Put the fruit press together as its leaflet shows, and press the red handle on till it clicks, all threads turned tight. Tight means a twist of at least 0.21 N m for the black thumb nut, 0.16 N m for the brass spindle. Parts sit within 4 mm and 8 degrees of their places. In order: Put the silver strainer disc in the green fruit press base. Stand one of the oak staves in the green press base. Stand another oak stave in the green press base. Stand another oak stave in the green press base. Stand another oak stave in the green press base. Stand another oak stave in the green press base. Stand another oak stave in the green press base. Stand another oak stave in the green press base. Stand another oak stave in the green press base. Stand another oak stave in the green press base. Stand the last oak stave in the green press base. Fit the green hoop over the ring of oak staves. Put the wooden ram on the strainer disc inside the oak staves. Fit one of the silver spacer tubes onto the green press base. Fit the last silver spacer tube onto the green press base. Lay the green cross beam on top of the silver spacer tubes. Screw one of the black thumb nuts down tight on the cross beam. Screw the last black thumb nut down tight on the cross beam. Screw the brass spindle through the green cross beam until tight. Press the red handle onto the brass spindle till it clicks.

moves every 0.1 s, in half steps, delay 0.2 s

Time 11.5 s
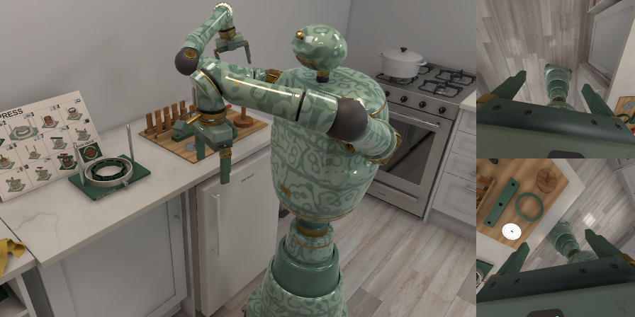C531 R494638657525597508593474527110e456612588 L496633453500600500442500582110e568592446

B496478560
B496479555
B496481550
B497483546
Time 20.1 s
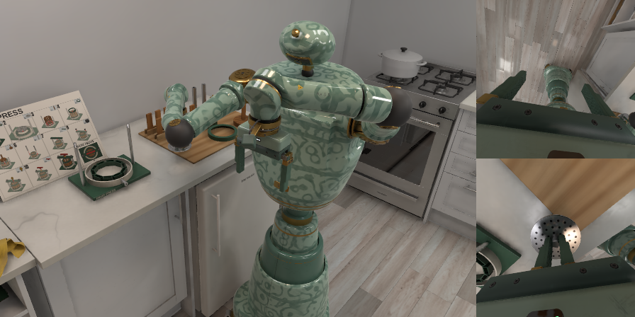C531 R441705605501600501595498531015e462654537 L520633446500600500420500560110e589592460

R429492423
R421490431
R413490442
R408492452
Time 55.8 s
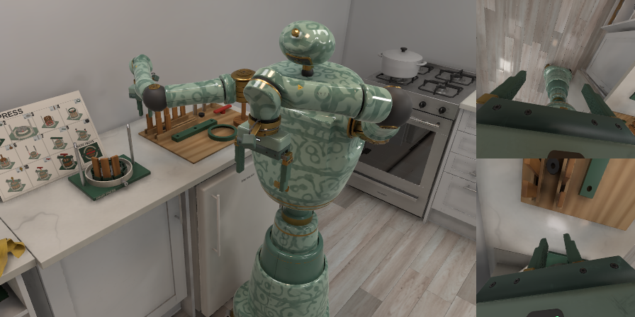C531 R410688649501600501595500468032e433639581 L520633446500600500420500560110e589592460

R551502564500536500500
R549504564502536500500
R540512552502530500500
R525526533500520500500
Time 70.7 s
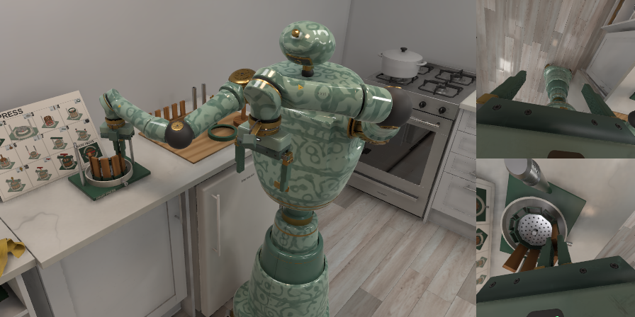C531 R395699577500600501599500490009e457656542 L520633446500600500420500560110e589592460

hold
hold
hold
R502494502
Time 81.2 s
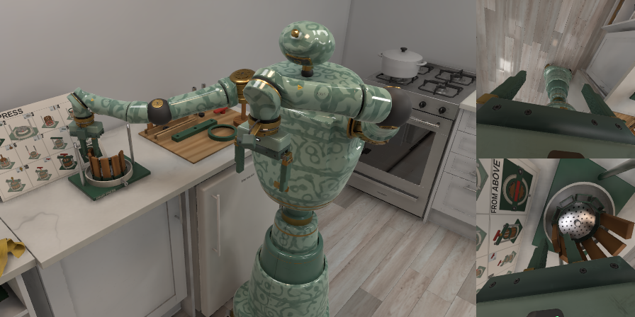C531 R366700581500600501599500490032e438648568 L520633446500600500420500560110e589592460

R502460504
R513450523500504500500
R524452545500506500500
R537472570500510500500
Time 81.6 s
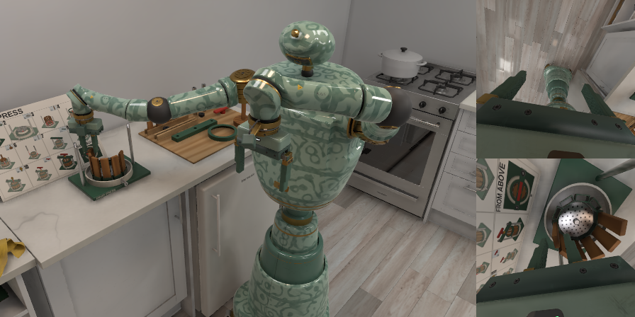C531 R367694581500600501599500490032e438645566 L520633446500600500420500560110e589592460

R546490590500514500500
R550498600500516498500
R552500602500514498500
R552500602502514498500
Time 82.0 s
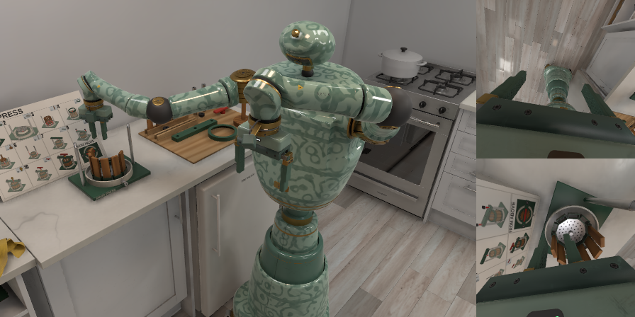C531 R375689598499600501598501481032e439645564 L520633446500600500420500560110e589592460

R550500600502516498500
R550500600500516498500
R552500602500514500500
R552498602502514500500
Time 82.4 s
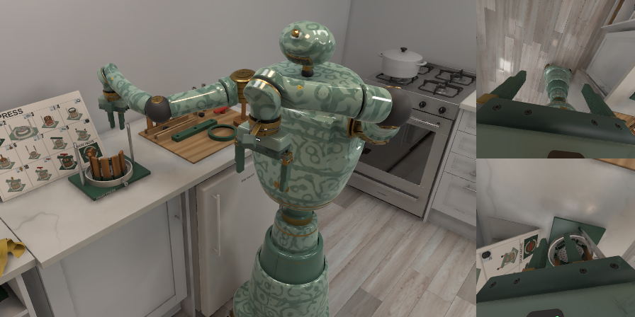C531 R388689622500600500595500468032e437645570 L520633446500600500420500560110e589592460

R550498600502516498500
R550500598502516498500
R550500600500514500500
R550498600500514500500
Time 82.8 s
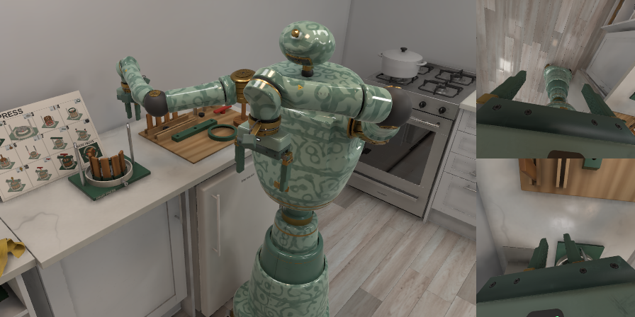C531 R398688641501600501591500459032e433644581 L520633446500600500420500560110e589592460

R550498598502514500500
R550498598502514500500
R550498600500516500500
R550500600500516500500
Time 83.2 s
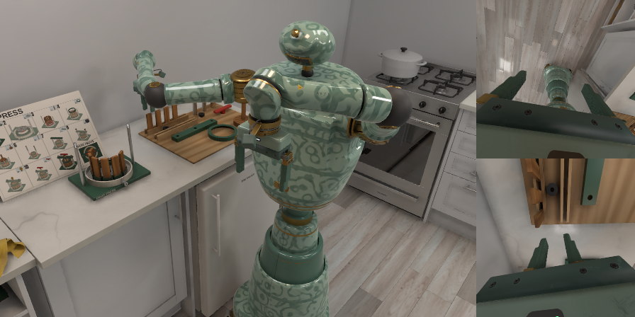C531 R409688663500600501586500450032e432642597 L520633446500600500420500560110e589592460

R550500598502514500500
R550502596502514500500
R546506590502514500500
R533518563502510500500
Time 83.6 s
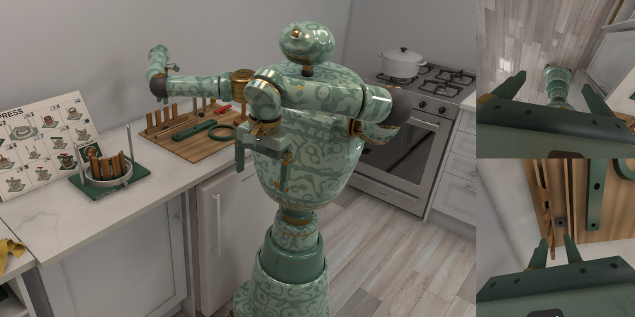C531 R422689688501600500579499439032e434640616 L520633446500600500420500560110e589592460

R517528533
R505520512500502502500
hold
hold
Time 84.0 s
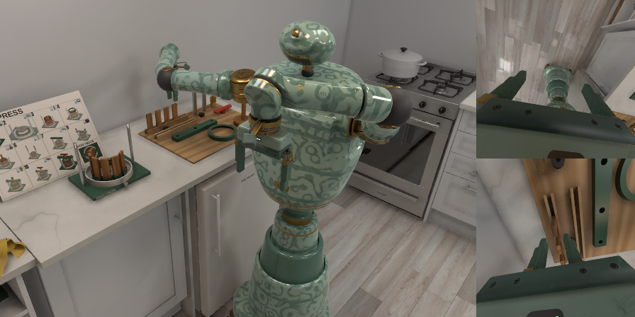C531 R427693697501600500576500435032e437640625 L520633446500600500420500560110e589592460

hold
R502518502
R502536502
R500540500
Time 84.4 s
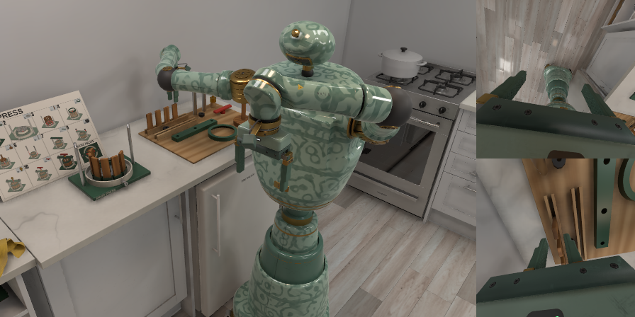C531 R427695697500600500576500435032e437640625 L520633446500600500420500560110e589592460

R500536500502500498500
R502522500
hold
hold
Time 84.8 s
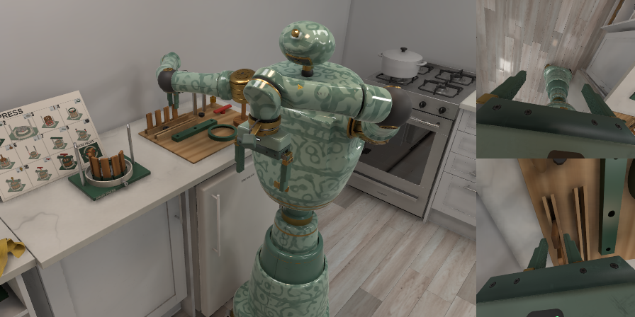C531 R427702697501600501576500435032e437641625 L520633446500600500420500560110e589592460

R500498500500500500468
hold
hold
hold
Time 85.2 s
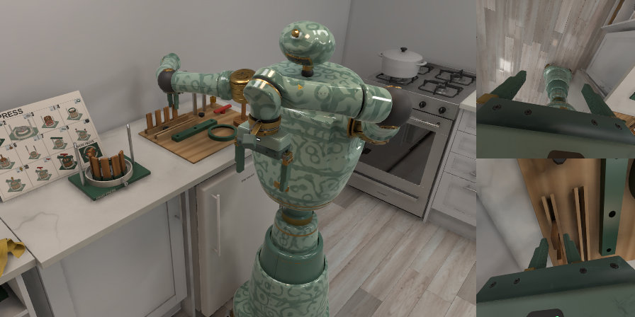C531 R427702697501600501576500435009e437641625 L520633446500600500420500560110e589592460

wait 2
R502478500
R502454500
R500426500
R498404498
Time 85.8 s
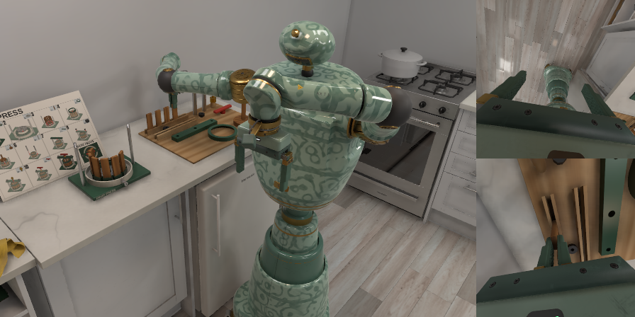C531 R427697697501600501576500435009e437641625 L520633446500600500420500560110e589592460

R489396488498496502500
R479400475498490502500
R462416454498482500500
R447436436500476500500
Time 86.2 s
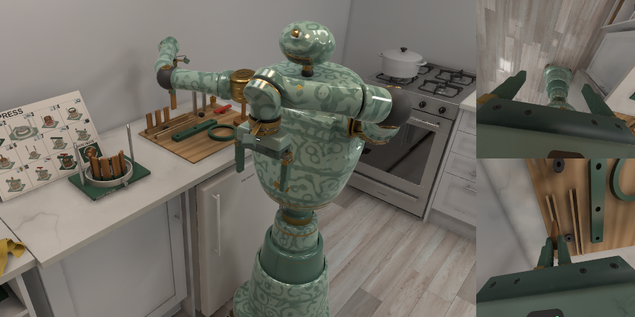C531 R424676694501600501578500438009e436636624 L520633446500600500420500560110e589592460

R439458423500472500500
R434478417498470500500
R434490415498470500500
R436496413498468500500e491502438
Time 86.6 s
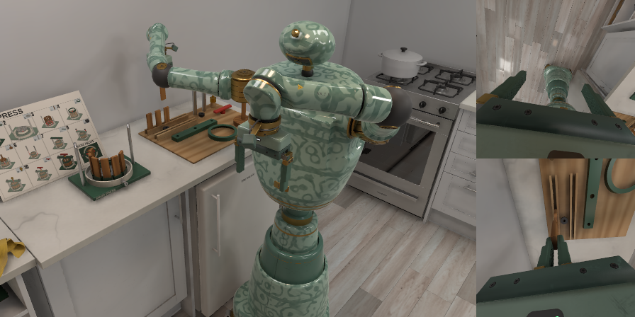C531 R413666681501600502588500452009e433632612 L520633446500600500420500560110e589592460

R440498409500468500500
R446498404500468500500
R456498400500468500500
R463498397498466500500
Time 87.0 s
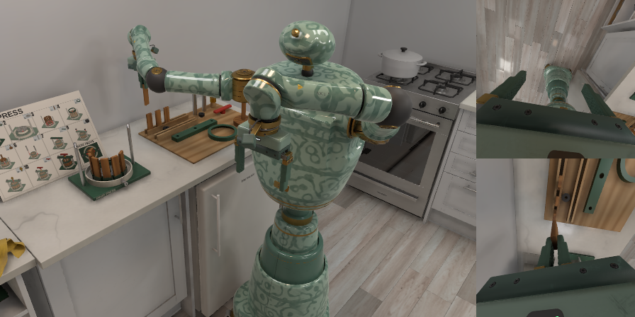C531 R397665658501600501598500478009e431633597 L520633446500600500420500560110e589592460

R471498395498466500500
R479498395500468500500
R489498392500468500500
R497498392498468500500
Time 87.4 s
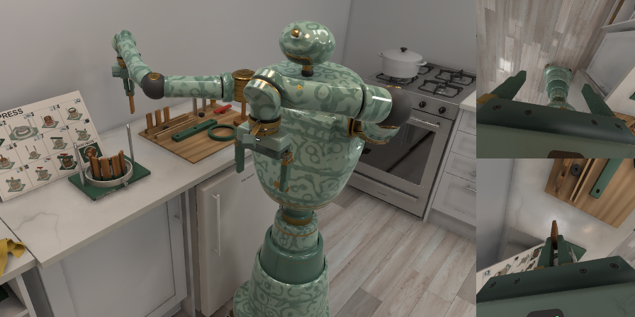C531 R390665635500600502600500503009e433632579 L520633446500600500420500560110e589592460

R505498392500468498500
R511500393500468498500
R515508393498470500500
R516520397498472498500
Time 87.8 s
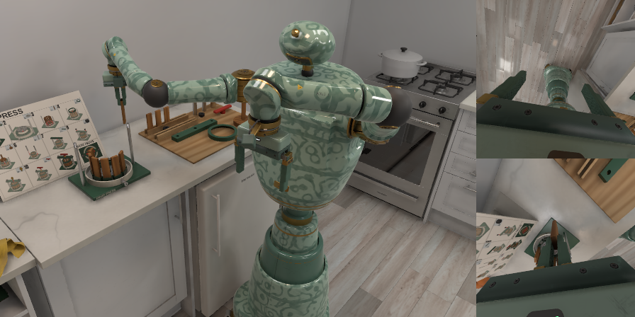C531 R391665611500600502596500528009e440631560 L520633446500600500420500560110e589592460

R514542407500474498500e540540442
R510564419500476500500
R506584446500484500500
R505592470498492500500
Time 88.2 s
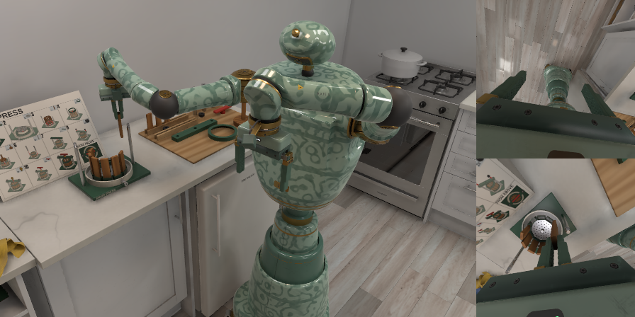C531 R393672592500600502589499545009e449640547 L520633446500600500420500560110e589592460

R503578488498496500500
R502554498
R500526502
hold
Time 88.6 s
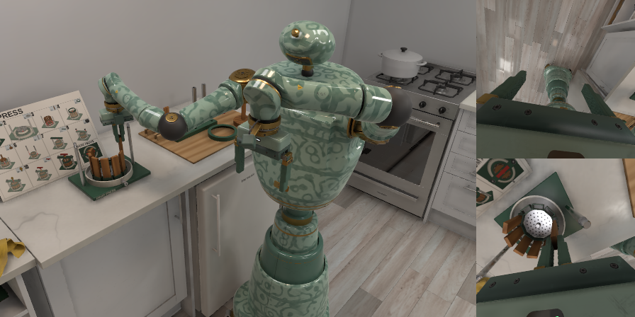C531 R394692585500600501586499551009e453654546 L520633446500600500420500560110e589592460

hold
hold
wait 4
R502506502
R502516502500502500500
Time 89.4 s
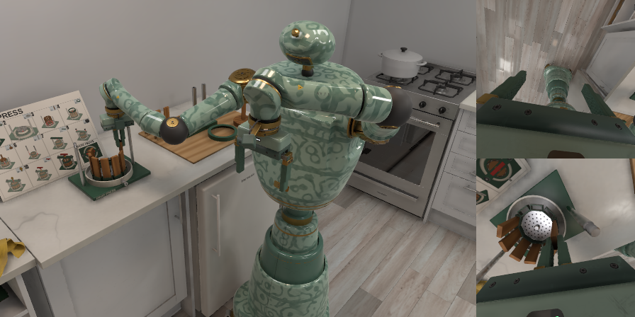C531 R394693585500600501586499551009e453655546 L520633446500600500420500560110e589592460

R502522500
R500524500
R500528502
R500520502
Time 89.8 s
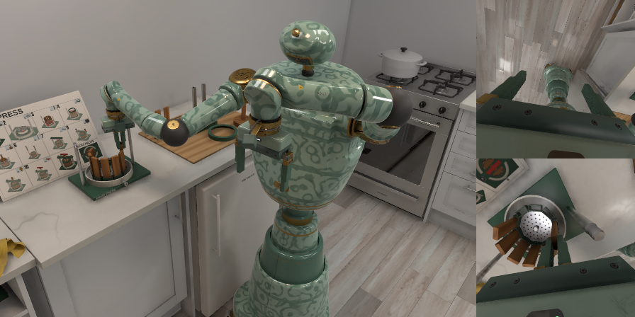C531 R394698585500600501587499550009e454658547 L520633446500600500420500560110e589592460

R500510502
R500502502
hold
hold
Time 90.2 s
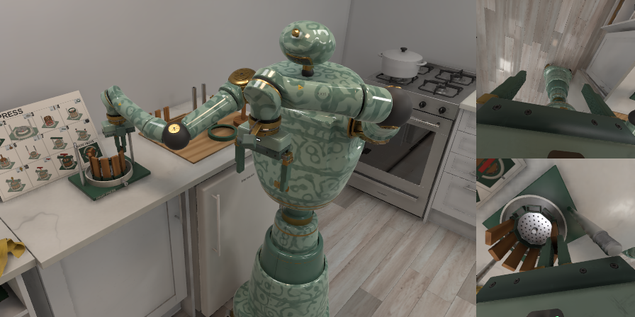C531 R394699585500600501587499550009e454660548 L520633446500600500420500560110e589592460

R500502502500500500523
hold
hold
hold
R502488500
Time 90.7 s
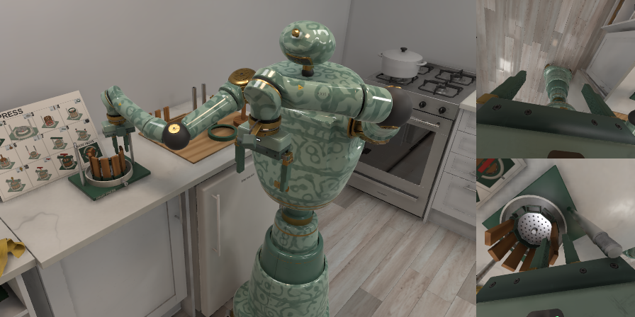C531 R394700586500600501587499550032e454661548 L520633446500600500420500560110e589592460

R502470500
R500444500
R500418502
R503404512500504500500
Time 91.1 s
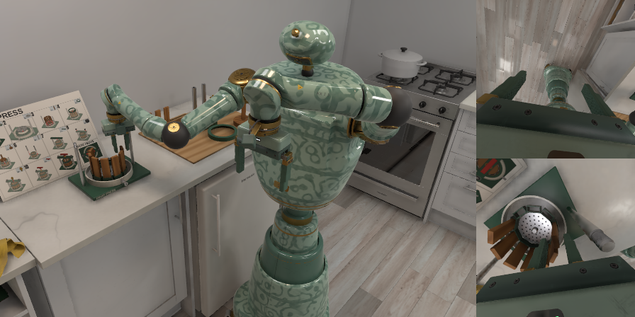C531 R394693586500600501587500550032e453655546 L520633446500600500420500560110e589592460

R507404528500508500500
R512424552500516498500
R519456577502526498500
R522490593500532500500
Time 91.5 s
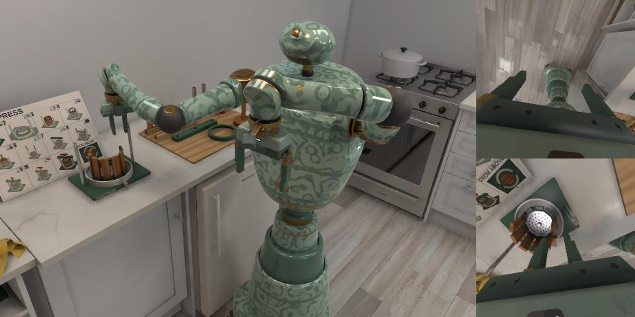C531 R395675590500600501589500546032e449638547 L520633446500600500420500560110e589592460

R522514599500534500500
R524522599500534500500
R524522599502534500500
R524520601502534500500
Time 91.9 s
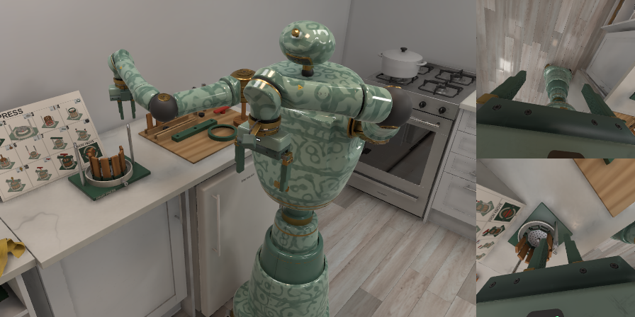C531 R401675613500600500598499520032e442639556 L520633446500600500420500560110e589592460

R524516601500534500500e469524571
R524512601500536500500
R525510603502536500500
R524508601502534500500
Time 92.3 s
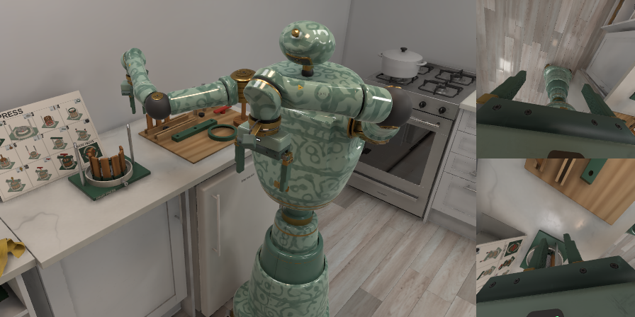C531 R406678635501600500600499493032e436643572 L520633446500600500420500560110e589592460

R524508601500534500500
R524506601500534502500
R525506603502534502500
R525506603502536500500
